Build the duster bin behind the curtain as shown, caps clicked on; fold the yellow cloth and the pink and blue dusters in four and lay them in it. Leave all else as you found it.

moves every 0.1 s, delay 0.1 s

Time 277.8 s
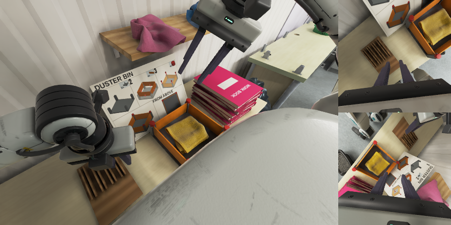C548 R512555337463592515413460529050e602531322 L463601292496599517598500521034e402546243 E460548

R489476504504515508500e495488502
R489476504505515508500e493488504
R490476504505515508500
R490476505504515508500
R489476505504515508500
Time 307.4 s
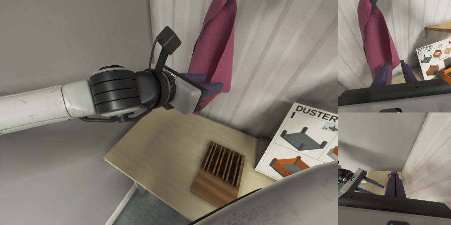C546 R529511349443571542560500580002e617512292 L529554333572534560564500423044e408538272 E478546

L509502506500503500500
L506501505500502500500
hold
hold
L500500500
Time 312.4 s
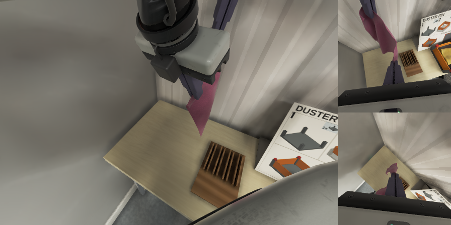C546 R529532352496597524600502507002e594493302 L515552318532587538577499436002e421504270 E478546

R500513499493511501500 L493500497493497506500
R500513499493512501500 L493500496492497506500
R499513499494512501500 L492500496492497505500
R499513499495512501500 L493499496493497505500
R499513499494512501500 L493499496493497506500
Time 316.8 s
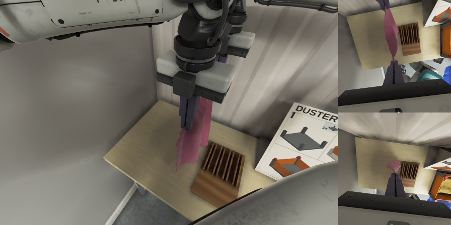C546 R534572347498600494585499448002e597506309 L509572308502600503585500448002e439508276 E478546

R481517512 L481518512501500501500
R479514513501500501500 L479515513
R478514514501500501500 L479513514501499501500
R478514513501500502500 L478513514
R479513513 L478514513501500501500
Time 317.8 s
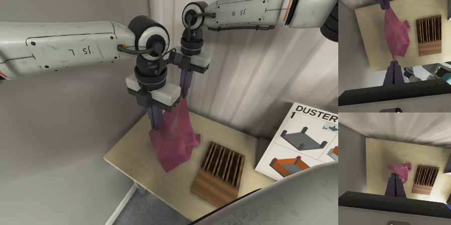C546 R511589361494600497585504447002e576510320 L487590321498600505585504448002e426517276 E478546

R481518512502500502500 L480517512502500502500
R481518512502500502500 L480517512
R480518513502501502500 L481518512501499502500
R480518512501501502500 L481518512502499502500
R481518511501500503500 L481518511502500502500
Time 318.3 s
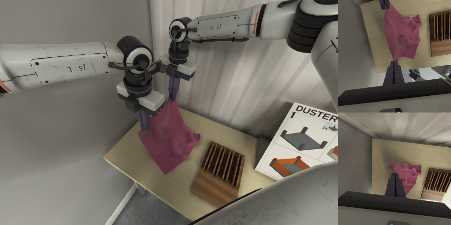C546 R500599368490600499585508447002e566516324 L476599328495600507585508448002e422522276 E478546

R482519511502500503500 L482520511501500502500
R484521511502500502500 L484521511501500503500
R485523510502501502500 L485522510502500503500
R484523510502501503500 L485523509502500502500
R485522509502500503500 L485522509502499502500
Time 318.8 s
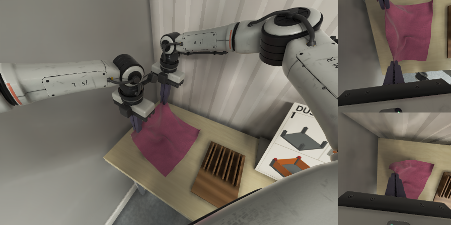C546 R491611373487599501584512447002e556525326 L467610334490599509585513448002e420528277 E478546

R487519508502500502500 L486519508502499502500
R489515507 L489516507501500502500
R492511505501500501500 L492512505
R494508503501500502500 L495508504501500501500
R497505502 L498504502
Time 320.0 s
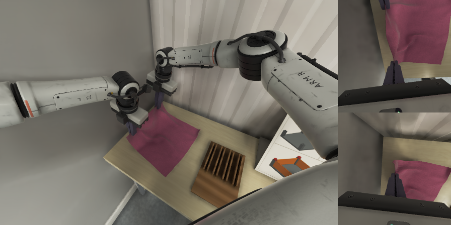C546 R483621378482598504583517448002e549533327 L459621339487598512584517449002e420534277 E478546

R509496494500501500500 L507496495e502492500
R511495492e514488500 L509495493e504492501
R515495489500501500500 L513494491500501500500
R517493487500502500500 L515493490500502500500
R519493487 L516493488
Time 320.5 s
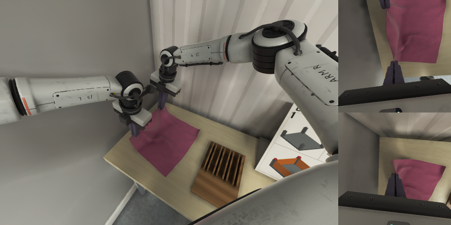C546 R489619374482598505583517447002e557528327 L464619335487598512584517448002e421531277 E478546

R519494487500501500500 L516495488500501500500
R519498486500502500500 L515498488500502500500
R518500486 L516500488
R518501486499501499500 L517502488500501500500
R519503486499502499500 L516503488500502500500
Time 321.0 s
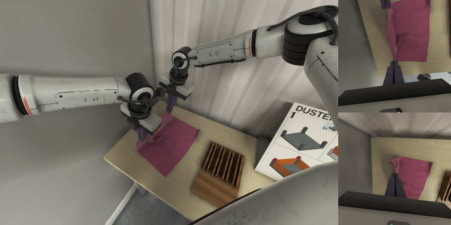C546 R499617367482598506581518444002e570523325 L472617329487598513582517445002e423528278 E478546

R519504486e524505495 L515505488
R518505486500501500500 L515507488500501500500
R518508487500501500500 L515509489500502500500
R517509488500502500500 L514510490
R517510487e519507494 L514511490500501500500
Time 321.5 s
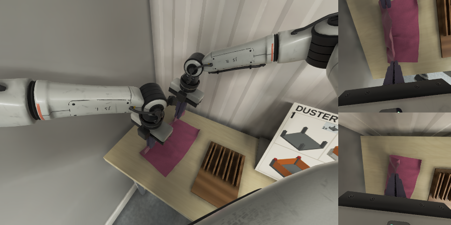C546 R509620359483598506580517442002e581523322 L481620322488598513580517443002e427529279 E478546

R516511487499501500500e519511494 L514512490500501500500
R516512488499501500500e517510494 L513513490500501500500
R516514489500502500500e515508494 L511514491500501500500
R515516490e514510494 L511515492500501500500
R513517490500501500500e514514494 L511516493500501500500
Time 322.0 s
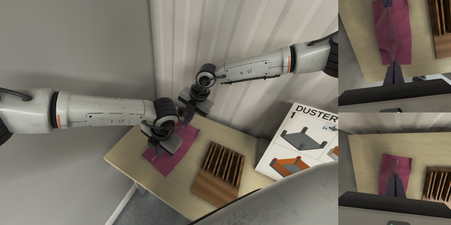C546 R518626353483598506578517440002e591528319 L488627317488598513579517441002e432533280 E478546

R512517491 L509516494
R512518492 L509516494
R510517494500501500500 L507515494
R507514495 L506512496
R505511496 L504509497
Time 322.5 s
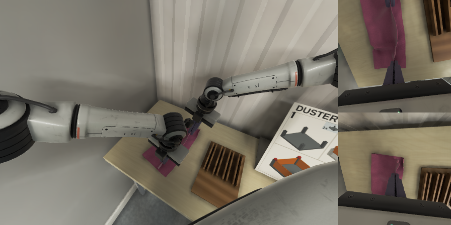C546 R525635348483598507577517439002e596533316 L493636314488598513578517440002e437538281 E478546

R504508498 L503507498
hold
R501501500
hold
hold
R498503501 L500503501500501500500
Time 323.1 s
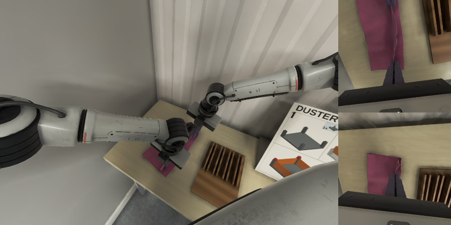C546 R527639347483598507577517439002e597535316 L495639313488598513578517440002e438540281 E478546

R496505501 L500505501
R497504501
R499501501 L500501500
hold
hold
R500500500500499500524 L500500500500500500524
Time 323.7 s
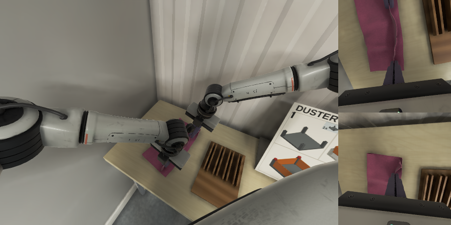C546 R525640348484598507577517439002e596535317 L495640313489598513578517440002e439541281 E478546

hold
hold
hold
hold
hold
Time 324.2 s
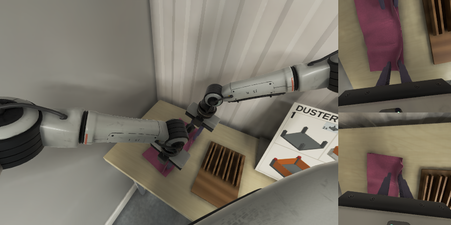C546 R526640348483598506578517440026e596535317 L495640313489598513578517440026e439541281 E478546

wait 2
R501496499 L502497499
R502492498 L504493498
R504488498 L505489497
R505485497499501499500 L506485496
R503480497498501498500 L506480496
R502477498498500498500 L504476496499499499500
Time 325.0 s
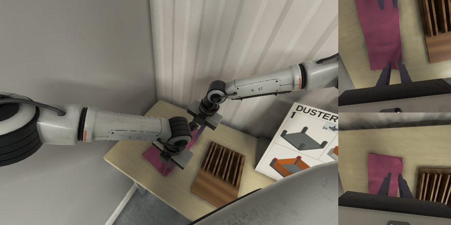C546 R527635346484599506578516439026e598534315 L497636312489598513578517440026e439539281 E478546

R501478499498499498500 L503478497
R501482499498500498500 L502482498499500499500
R500487500499500498500 L502487499499500499500
R500491499499500498500 L501491499499500499500
R500495500 L500495499
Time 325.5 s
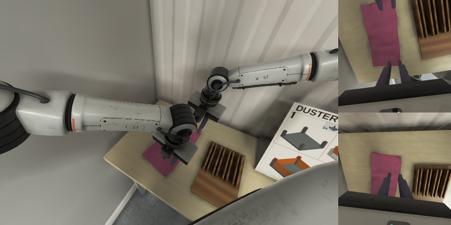C546 R528625346487599503578512439026e599530314 L499625310490599512579515440026e438533281 E478546

L500498500
hold
hold
R500500500500500500536 L498497499500498499500
L496494497500496498500
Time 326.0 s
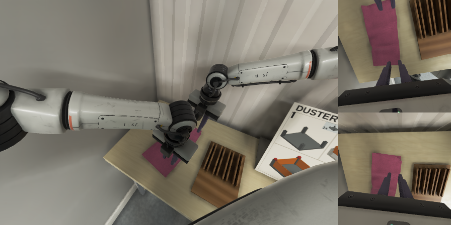C546 R528623346489599503578511439026e599529314 L499623310491599511579514440026e437532281 E478546

R498500500500498500500e498495501 L493490495501494498500
R497500500500495499500e495496503 L491487494501491497500
R495499500500492498500 L489484492502489496500
R494499500500489498500 L488481491502487496500
R492499501500486497500 L487479490501486496500
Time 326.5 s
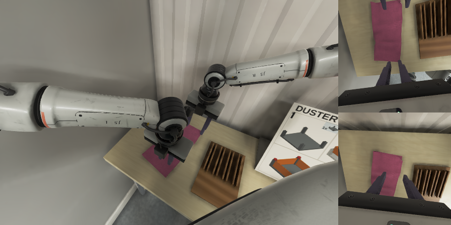C546 R526624346490599502582509444062e597528316 L495618307495599513587511452026e429528279 E478546

R491499501500484496500 L486480490501486495500
R489498501500483496500 L486480490502486495500
R490498501501483497500 L487480490502487496500
R491499501501483497500 L489482492501489497500
R491500501500483497500 L490486494500490497500
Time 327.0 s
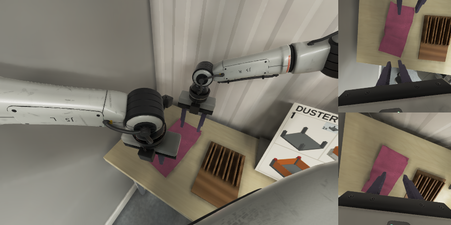C546 R522623346496600500596504471062e589528320 L488606302500599516597504476026e417521274 E478546

R490501500500483498500 L492489495500493497500
R490502498500483499500e489498504 L495493496500495498500
R491504497500483499500e489499504 L498496498
R492505497501483500500e491499503
R491505496501483500500e495502502
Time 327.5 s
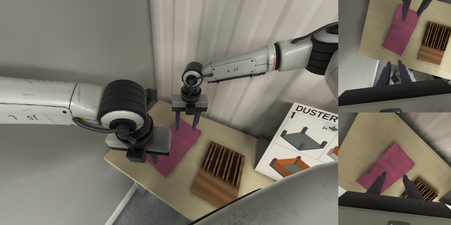C546 R516624346500600499600500504062e582527323 L484601299502599517599500488026e411519271 E478546

R492505495500483500500e495503502
R492505496500483500500
R491505497500483500500
R491505496500483500500
R491505496500483500500
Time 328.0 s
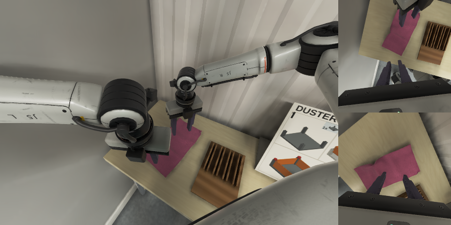C546 R512626344500600500593500536062e578529324 L484601299502599517599500488026e411519271 E478546

R492505496500483501500
R492506496500483501500
R492510496500483500500
R492514496500483500500
R494518497500486500500
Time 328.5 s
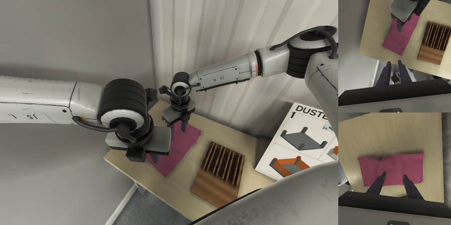C546 R507630341500600500577500564062e574531325 L484601299502599517599500488026e411519271 E478546

R495520497500489500500
R497517498500492500500
R498512499500495500500
R499506499
hold
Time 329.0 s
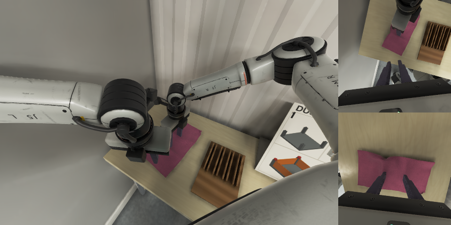C546 R505639340500600499563500578062e570536326 L484601299502599517599500488026e411519271 E478546

R500500500
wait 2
R500501500
R500502500
R500503500
R500504500
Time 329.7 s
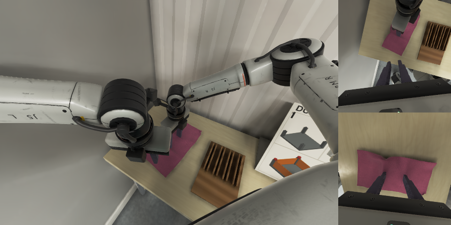C546 R505640340500600499563501578062e569537326 L484601299502599517599500488026e411519271 E478546

R500504500
R500504501
R500504501
R500504500501499500500
R500504500e498497501
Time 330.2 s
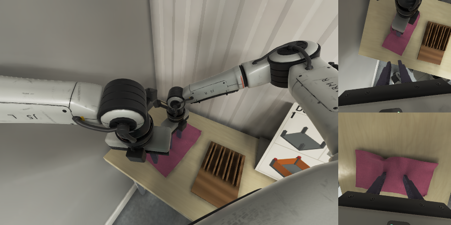C546 R505642340500600500563500578062e569538326 L484601299502599517599500488026e411519271 E478546

R500504500e497499500 Le502497500
R500504500
R500504500
R500505500
R500504500
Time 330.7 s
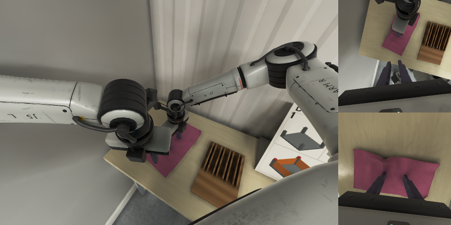C546 R505645340500600500562500578062e568538327 L484601299502599517599500488026e411518271 E478546

R500500500
hold
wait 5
R500502500
hold
R500503500
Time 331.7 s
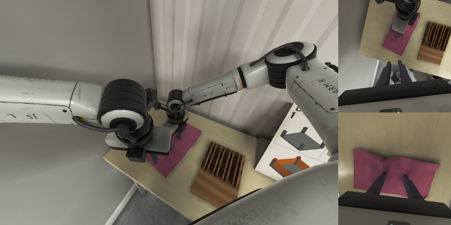C546 R504645340500600500562500578062e568538327 L484601299502599517599500488026e411518271 E478546

hold
hold
R500504500
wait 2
R500504500500500500497
hold
R500503500
R501503500500500500497
hold
R501504500500500500497
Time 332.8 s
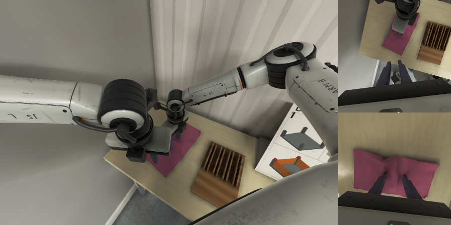C546 R504645340500600500562500578056e568539327 L484601299502599517599500488026e411518271 E478546

hold
R501504499500500500497
hold
R501503500500500500497
hold
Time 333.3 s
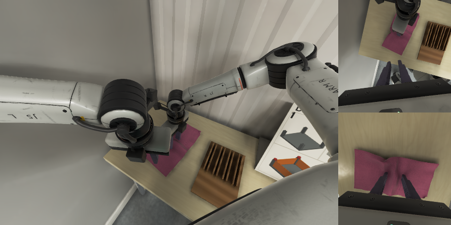C546 R504645340499600501562500578051e568539327 L484601299502599517599500488026e411518271 E478546

R501504500500500500497
hold
R501503499500500499497
hold
R501504500499500500497
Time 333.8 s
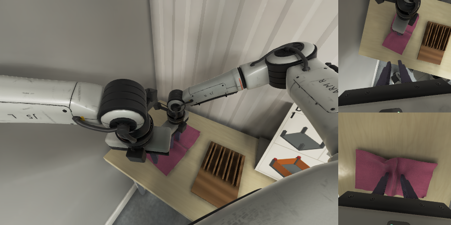C546 R504645340500600501562500578043e568539327 L484601299502599517599500488026e411518271 E478546

hold
R501503500500501500497
hold
R501504499500500500497
hold
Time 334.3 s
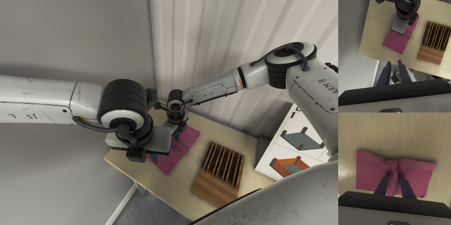C546 R504645340499600500563500578037e568539327 L484601299502599517599500488026e411518271 E478546

R501504499500500500497
hold
R501504499499500499497
hold
R501504500500500500497
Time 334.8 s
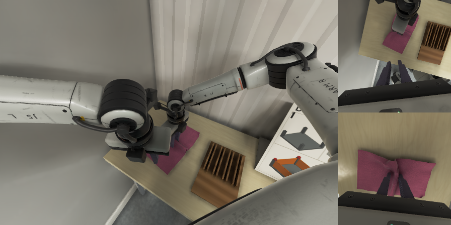C546 R504645340500600500562500578029e568539327 L484601299502599517599500488026e411518271 E478546

hold
R501504500500500500497
hold
R501504499500500500497
hold
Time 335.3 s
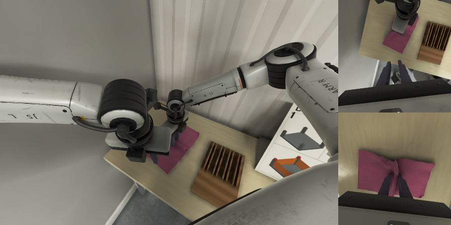C546 R504645340499600501562500578024e568539327 L484601299502599517599500488026e411518271 E478546

R502504500500500500497
hold
R502503500499500499497
hold
R501504499500500500497
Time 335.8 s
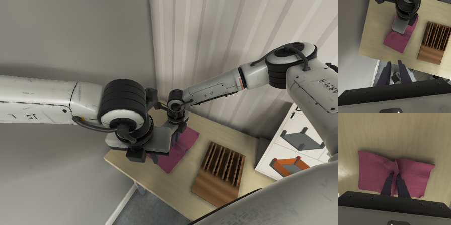C546 R504645340499600500562500578017e568539327 L484601299502599517599500488026e411518271 E478546

hold
R501504500500500499497
hold
hold
hold
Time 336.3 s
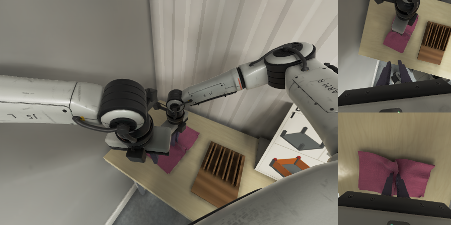C546 R504645340500600500562500578013e567539327 L484601299502599517599500488026e411518271 E478546

hold
R502503500
hold
R501504500500500500500
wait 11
R502504500500500500496
R502504500500500500504
hold
hold
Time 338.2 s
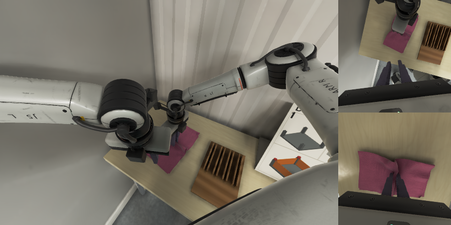C546 R504645340499600501562500578012e568539327 L484601299502599517599500488026e411518271 E478546

R501504500500500499504
hold
hold
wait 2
R502499500500499500500
R502494500
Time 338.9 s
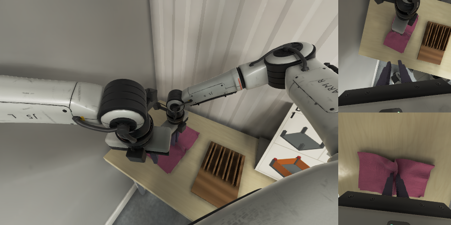C546 R504645340500600501562500578011e567539327 L484601299502599517599500488026e411518271 E478546

R501486500499498500500
R501479500499496500500
R501473501500495500500
R501469501500495500500
R501466501499495500500
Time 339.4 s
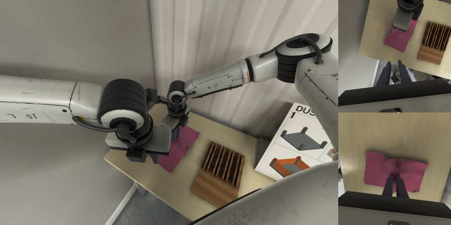C546 R505634340499600500557500582011e571534326 L484601299502599517599500488026e411518271 E478546

R502467501499495500500
R502467501500494500500
R502467500500494499500
R502467500500492499500e505482496
R503469498499489500500
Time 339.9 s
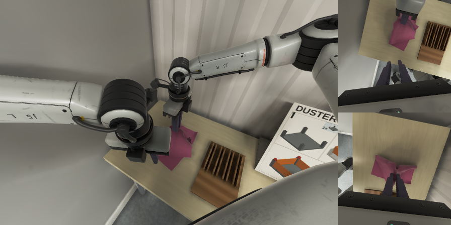C546 R506616341500600500547500588011e576526324 L484601299502599517599500488026e411518271 E478546

R506474497499486500500
R508480497500484500500
R507483496500483500500
R507484496500483500500
R507485496500483500500
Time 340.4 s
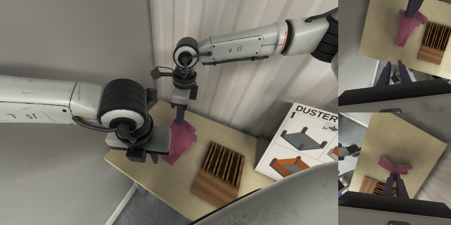C546 R509603339499600500521500598011e581520322 L484601299502599517599500488026e411518271 E478546

R508486495500483499500
R508486495500483499500
R508485496499483500500
R508485496499483500500
R508485496500482500500e507494495
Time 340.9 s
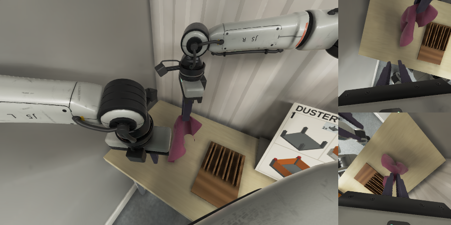C546 R514595337500600499488501599011e586518319 L484601299502599517599500488026e411518271 E478546

R507485496500482500500e507494495
R507486495500483500500e508496495
R507487495500483500500e508497495
R508488494500483500500
R506491493500483500500
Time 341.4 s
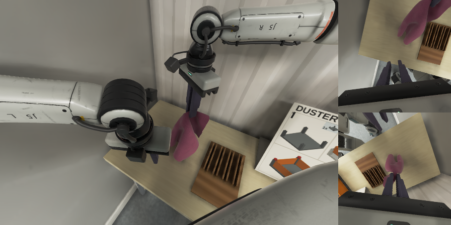C546 R518587334499600500456500590011e591516316 L484601299502599517599500488026e411518271 E478546

R506494492500483499500
R505495492500483499500
R505495492499483500500
R505496491499483500500
R505496491500483500500
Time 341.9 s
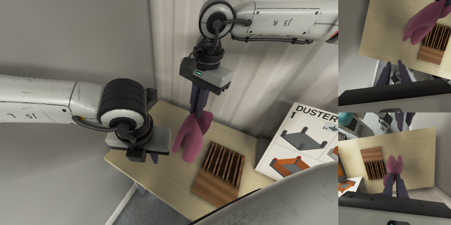C546 R521583330500600500429500571011e594516315 L484601299502599517599500488026e411518271 E478546

R505496491500483500500
R505496491500483500500e506498496
R505496491499483500504
R505495491500483500500
R505496491500482500500
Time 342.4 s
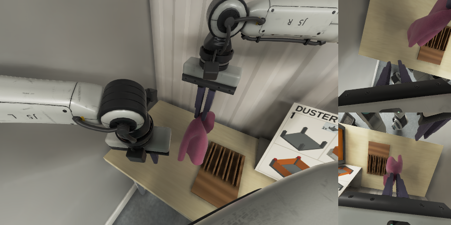C546 R524582325500600499410500544011e598516313 L484601299502599517599500488026e411518271 E478546

R505496491500483500500
R506496491499483500500
R505496491500483500500
R504497492500485500500
R504497494500488499500
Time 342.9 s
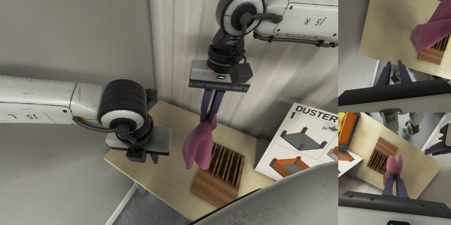C546 R526579320499600500401499512010e601518311 L484601299502599517599500488026e411518271 E478546

R503497496500491499500
R502498497500494500500
hold
R500500499500499500500
hold
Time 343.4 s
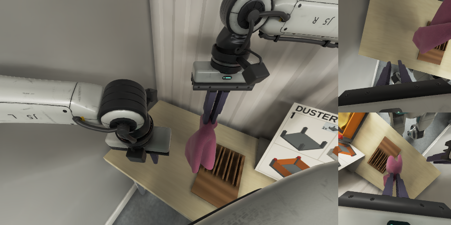C546 R528578318500600500400500500010e602518310 L484601299502599517599500488026e411518271 E478546

hold
hold
hold
hold
hold
